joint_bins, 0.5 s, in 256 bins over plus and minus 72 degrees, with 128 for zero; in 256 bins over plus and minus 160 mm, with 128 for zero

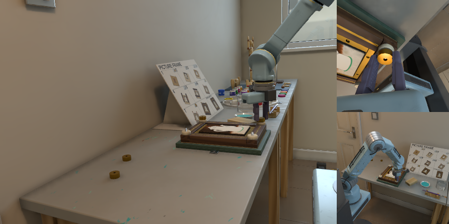R joints 85 31 49 124 -48 47 -160, 333 -297 69, 0 0 -100, -70 -72 0, 25. Torso joints 398. Base. Camera 203 691 304, 44 -87 -20, -90 -43 -7

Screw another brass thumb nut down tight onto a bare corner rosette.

111 119 106 131 149 119 218 1 128 128 128 128
